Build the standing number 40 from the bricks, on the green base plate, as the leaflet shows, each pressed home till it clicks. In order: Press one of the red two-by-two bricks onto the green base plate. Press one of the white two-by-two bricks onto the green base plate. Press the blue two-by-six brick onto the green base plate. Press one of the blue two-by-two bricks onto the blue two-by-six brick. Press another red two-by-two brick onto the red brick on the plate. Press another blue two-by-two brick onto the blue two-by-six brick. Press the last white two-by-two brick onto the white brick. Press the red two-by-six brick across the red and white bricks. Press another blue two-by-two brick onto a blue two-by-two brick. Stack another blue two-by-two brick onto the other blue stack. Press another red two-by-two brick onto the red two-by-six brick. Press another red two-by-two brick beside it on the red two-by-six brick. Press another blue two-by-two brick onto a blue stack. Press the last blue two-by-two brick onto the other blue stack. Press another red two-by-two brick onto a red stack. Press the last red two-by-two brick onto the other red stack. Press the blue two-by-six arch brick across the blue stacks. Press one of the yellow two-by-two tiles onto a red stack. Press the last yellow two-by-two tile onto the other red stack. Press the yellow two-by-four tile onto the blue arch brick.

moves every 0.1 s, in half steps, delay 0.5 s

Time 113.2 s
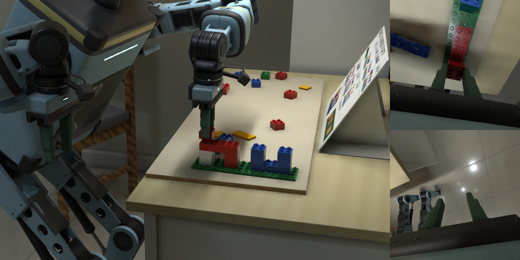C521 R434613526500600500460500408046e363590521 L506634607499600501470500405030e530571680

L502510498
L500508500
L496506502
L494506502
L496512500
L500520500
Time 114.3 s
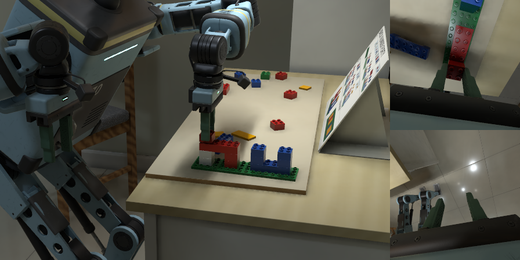C521 R434613526500600500460500408046e363590521 L506637607500600500471500404030e531573680

L500502500500500500516
L500500500
hold
hold
L500496500
L502478502
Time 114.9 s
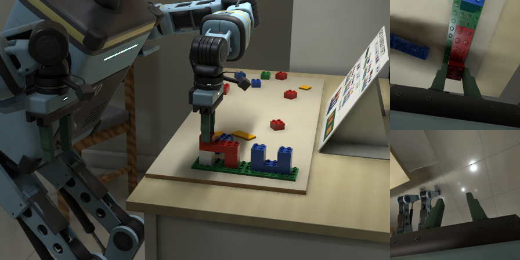C521 R434613526500600500460500408046e363590521 L506637607499600501471500404037e531573680

L509460509500496500500
L526458534500492500500e507470540
L548466559500488500500
L561480574500484500500
L563492578500480500500
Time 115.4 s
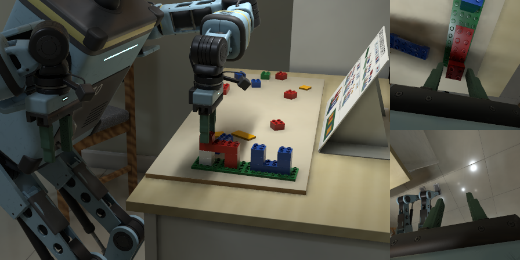C521 R434613526500600500460500408046e363590521 L506635608499600500471500404046e531572680

L564500580500478500500
L566506580500478500500
L566510580502476500500e502504582
L566514580502476500500e498506582
L564514580500476500500e495514577
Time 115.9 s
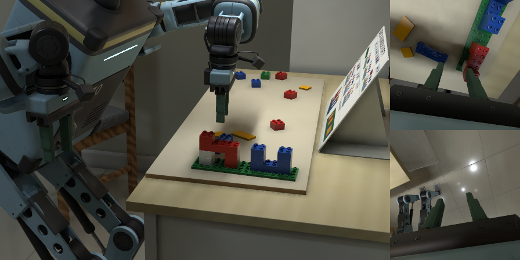C521 R434613526500600500460500408046e363590521 L519628623499600500483500401046e534568698

L564518580500476500500e491514577
L563524578502478500500
L563526576502478500500
L559530572500480500500
L555534566500482498500
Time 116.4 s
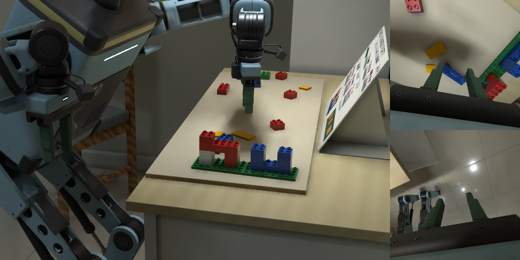C521 R434613526500600500460500408046e363590521 L536630644499600500505500400046e535571722

L546538557502486498500
L533538542502490500500
L522534525500492500500e497512512
L511528513e498504506
L504516506
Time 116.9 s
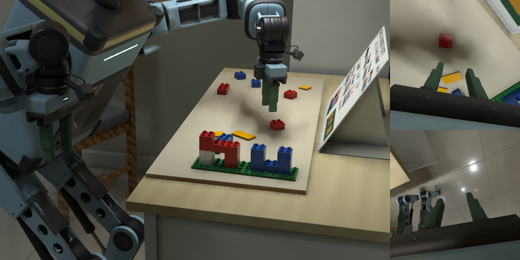C521 R434613526500600500460500408046e363590521 L553638664500600500525500403046e532576738

hold
hold
hold
hold
hold
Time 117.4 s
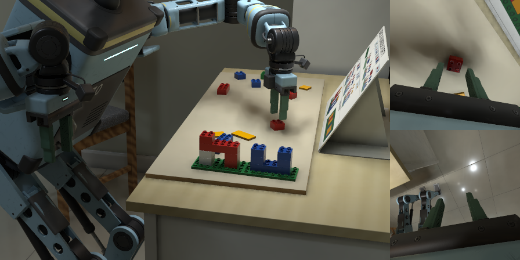C521 R434613526500600500460500408046e363590521 L558646671499600500530500405046e531579742

L498500498
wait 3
L500520502
L500536502500502500500
L500534502
L500522500
hold
hold
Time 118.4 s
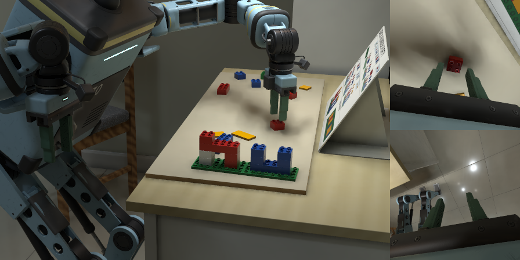C521 R434613526500600500460500408046e363590521 L558646671500600500530500405046e531580742

L500500500500500500460
L500500500500500500460
L500500500500500500460
hold
hold
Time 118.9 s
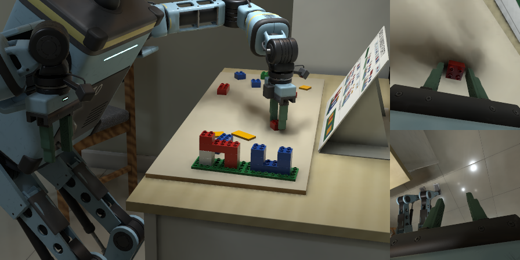C521 R434613526500600500460500408046e363590521 L558653671499600500530500404046e531582742

hold
L500478498500502500500
L495456492500504500500
L484440473500508500500
L473436450500514500500
L463442430500518500500e514468447
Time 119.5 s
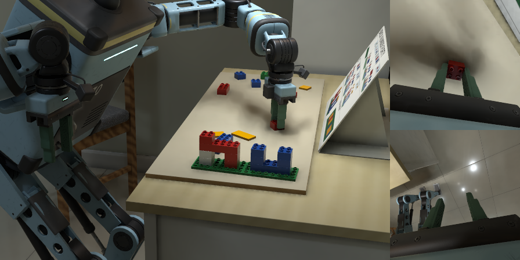C521 R434613526500600500460500408046e363590521 L558653671500600500530500404030e531582742

L459452421500520502500e516468435
L456462415500522502500
L454470413500524500500
L452476411500524500500
L452480409500524500500
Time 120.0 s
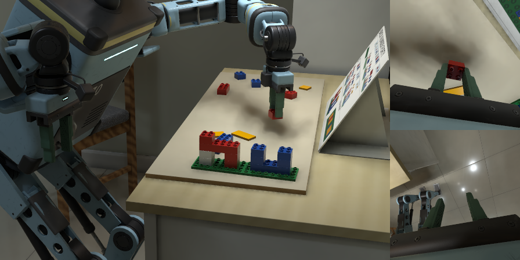C521 R434613526500600500460500408046e363590521 L554639663500600500522500402030e533576735

L452484409500524500500e500482416
L452488409500524500500
L452492409498522500500
L452496411498520500500
L454500415500520500500
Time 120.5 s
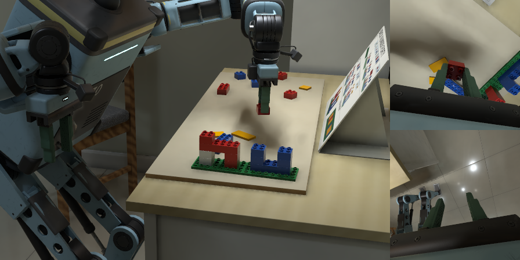C521 R434613526500600500460500408046e363590521 L541631640499600501500501400030e536571714

L459506423500516500500
L466514436498512500500
L475520452498508500500
L486524473500506500500e490504473
L495524492e497504492
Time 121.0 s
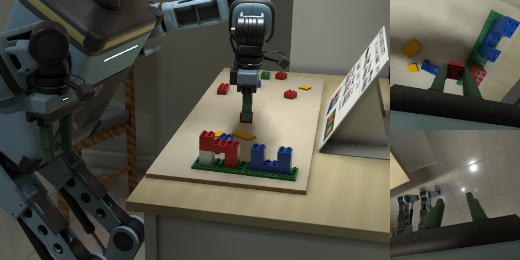C521 R434613526500600500460500408046e364590521 L528628616499600501479501402030e533570690

L500514500
hold
hold
hold
L502504500498500498500
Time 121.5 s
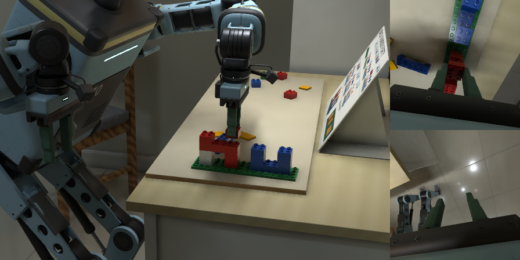C521 R434613526500600500460500408046e363590521 L521633603499600501470501404030e530572679

L502508500
L502510500
L500508500
L496506500
L494506500
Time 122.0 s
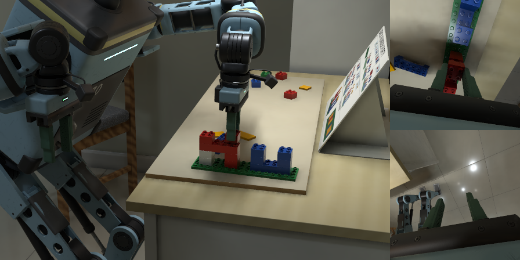C521 R434613526500600500460500408046e363589521 L521634603500600500470500404030e530573679

L498512500
L500516500
L500520500
L500520500
hold
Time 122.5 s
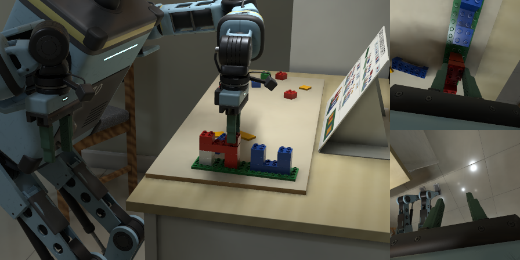C521 R434613526500600500460500408046e363589521 L521636603500600500471500404030e531574679

hold
L500510500
L500500500500500500516
hold
L500498500
hold
L500494500
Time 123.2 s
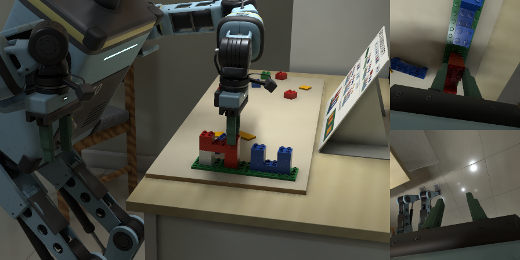C521 R434613526500600500460500408046e363590521 L521637603500600500471500404030e531574679

L500478504
L501460512498498498500
L505456546498496500500
L508466582500494500500
L511478601500492500500
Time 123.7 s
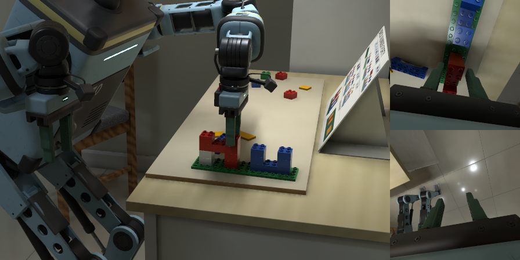C521 R434613526500600500460500408046e363590521 L521636603500600500471500404046e531574679

L511486605502492500500e515488603
L511492607502492502500e507486606
L509496608500490502500
L509498610500490502500
L511500609502490500500
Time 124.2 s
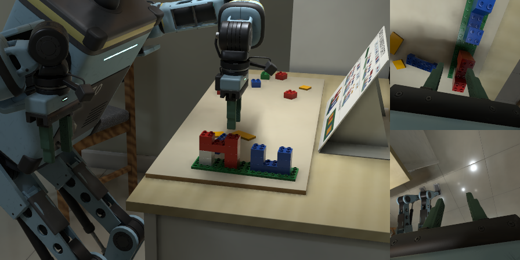C521 R434613526500600500460500408046e363590521 L522628615501600499474500403046e534569695

L511500609502488500500
L511502609502488502500e472508612
L511502607502488502500
L509502608500488500500
L509506608500488500500
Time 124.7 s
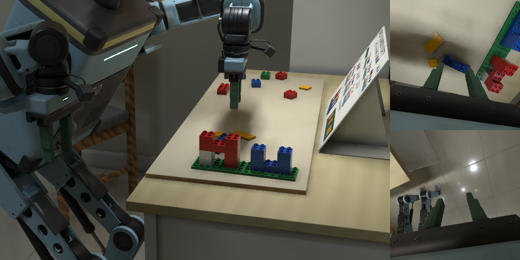C521 R434613526500600500460500408046e363590521 L525626644500600499482499402046e534568724

L511506607502488500500
L511506607502488502500
L511506607502488502500
L511508609502488500500
L511508607500488500500
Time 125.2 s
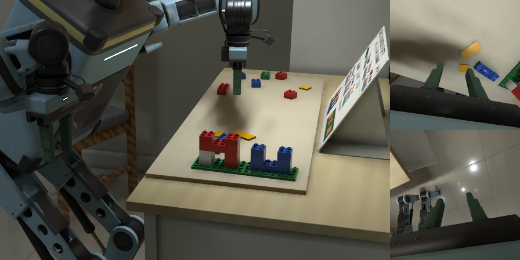C521 R434613526500600500460500408046e363590521 L528626674501600499493499400046e523573754

L509508608500488500500
L509508608502488500500
L511510607502488500500
Re500498500 L511512605502488500500e424534533
L511512607502488500500e428534527
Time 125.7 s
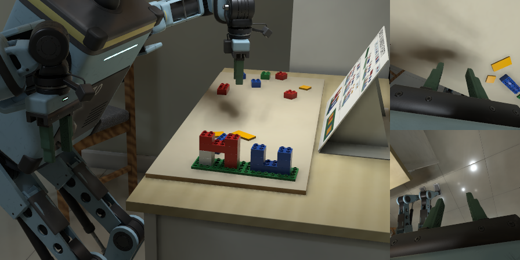C521 R434613526500600500460500408046e363590521 L532628703500600499505499400046e503583777

L511512607500488500500e437530518
L511512605500488500500
L509514606502488500500
L509516608502488500500
L511518607502490500500
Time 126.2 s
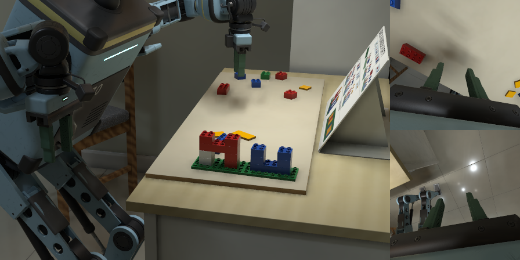C521 R434613526500600500460500408046e363589521 L535631732500600500516500401046e481592789

L511518605502490500500
L511518605502490500500
L511522601502492498500
L510524596500494498500
L510526582500494500500e502502500
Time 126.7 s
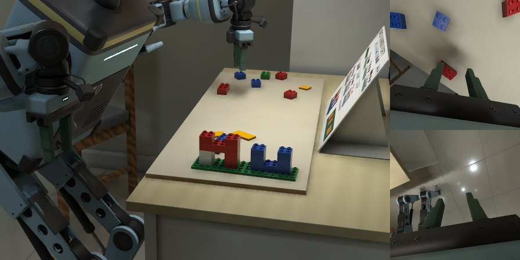C521 R434613526500600500460500408046e363589521 L538635761500600499527499404046e467596792

L508528566502494500500e506504500
L507526544e506502500
L504522526502498498500e504500500
L503514512e502500500
Le502500500
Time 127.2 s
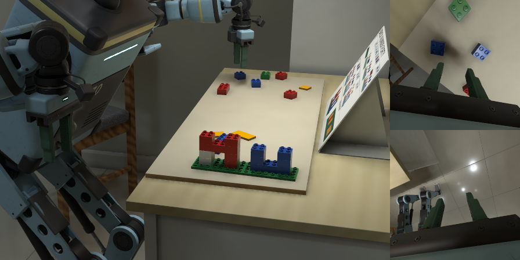C521 R434613526500600500460500408046e363589521 L540640789500600499534499406046e464595792

hold
hold
L498520498500500502500
L498538496
L500534498
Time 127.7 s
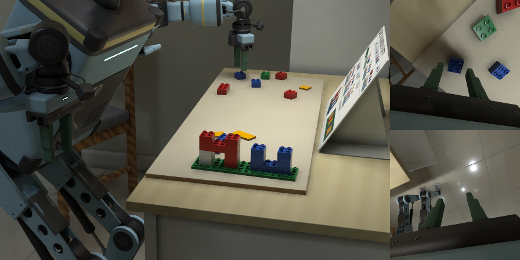C521 R434613526500600500460500408046e363589521 L542646797500600500536500407046e464595792

L502520498
hold
L500502500
L500500500500500500460
L500500500500500500460
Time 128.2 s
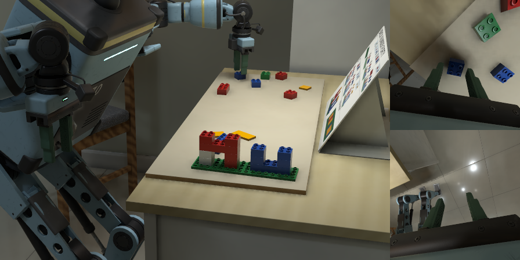C521 R434613526500600500460500408046e363589521 L541651797499600500537500407046e465595792

L500500500500500500460
L500500500500500500469
hold
hold
hold
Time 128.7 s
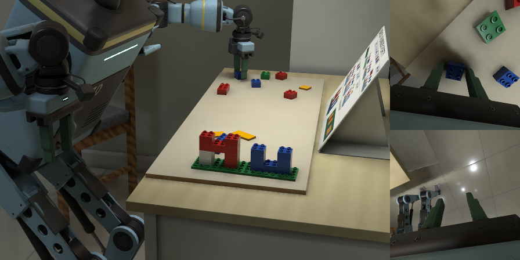C521 R434613526500600500460500408046e363589521 L542653797499600500537500407037e465595792

hold
L499478492
L501456480500502500500e502502500
L498450448498504500500e502502500
L498454418498506500500e502500500
L497460402500508502500e510496499
L499468396500508502500e522500497
Re502502498 L499474392500510500500
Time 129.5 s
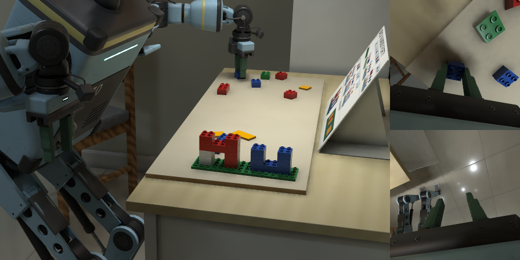C521 R434613526500600500460500408046e363589521 L542649795500600500536500407030e465595792

L499478390498510500500
L499482390498510500500
L499482390498510500500
L499484390498512500500
L498486388498512502500
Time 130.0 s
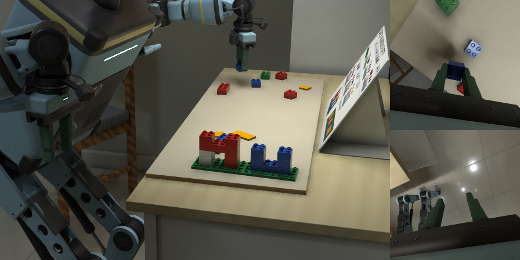C521 R434613526500600500460500408046e363589521 L541638772500600500530500405030e468595792

L498488388500512500500
L499490390500512500500
L499490390498512500500
L498490388498512500500
Re500500498 L497490390500512500500e581468446
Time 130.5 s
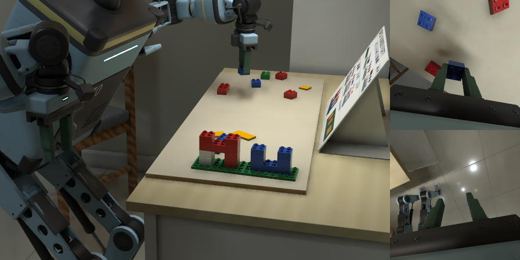C521 R434613526500600500460500408046e363589521 L540634742500600500520500402030e482591788

L499492390500512500500e580464436
L501492390498512500500
L499494390498512500500
L496492388500514500500
L496494388500514500500e566474405
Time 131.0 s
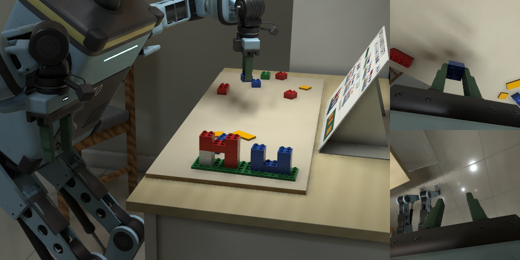C521 R434613526500600500460500408046e363589521 L539631712499600500509500400030e504584777

L498496388498512500500e556474406
L499496390498512500500
L499496390500512498500
L499498390500512498500
L499498390498510500500e527492392
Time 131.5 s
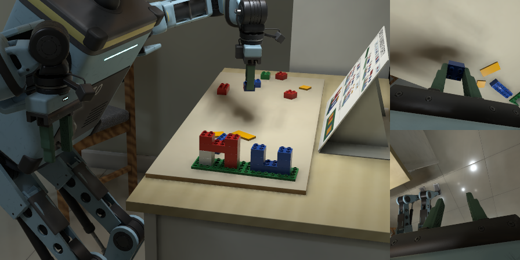C521 R434613526500600500460500408046e363590521 L538629682499600501497501400030e524576754

L497498390498510500500e519492392
L497500390498512500500e511492393
L499502390498510498500
L499502390500510498500
L499502390500510498500
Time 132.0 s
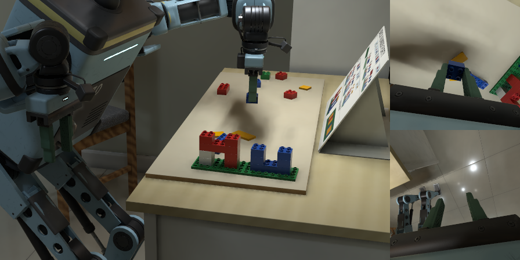C521 R434613526500600500460500408046e363590521 L538628652499600501486501401030e535573726

L499506396500508500500
L499508402498506500500
L500512418498506498500
L500514436
L501520462500502498500
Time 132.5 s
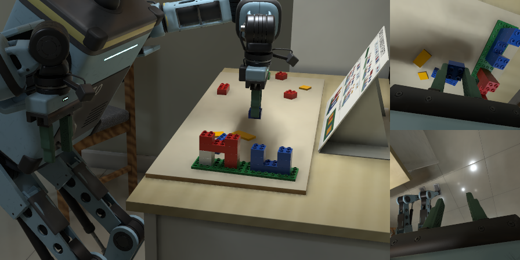C521 R434613526500600500460500408046e363590521 L537628621499600501476501403030e535573695

L503522484
L502514498
hold
hold
hold
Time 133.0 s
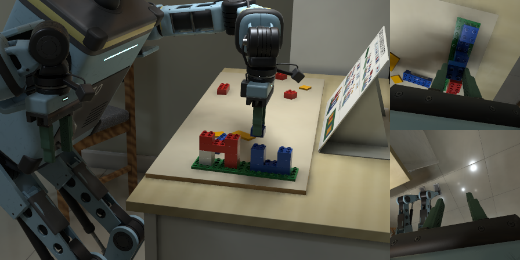C521 R434613526500600500460500408046e363590521 L536631599499600501472501404030e529576675

L500506500500502502500
L498512500
L498512500
L500510500
L504506500
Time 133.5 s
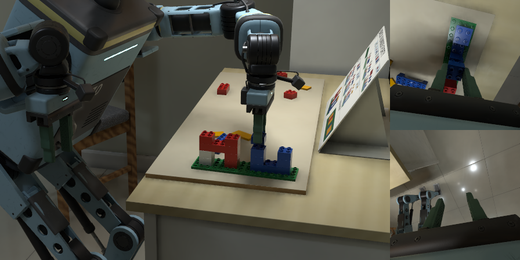C521 R434613526500600500460500408046e363590521 L536634598500600501471501404030e529577675

L506506500
L504512500
L500516500
L500520500
L500520500
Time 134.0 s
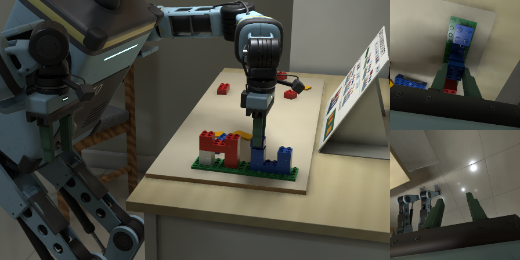C521 R434613526500600500460500408046e363590521 L536636598499600501470500404030e529578675

L500520500500500500500
hold
hold
L500510500
L500502500500500500516
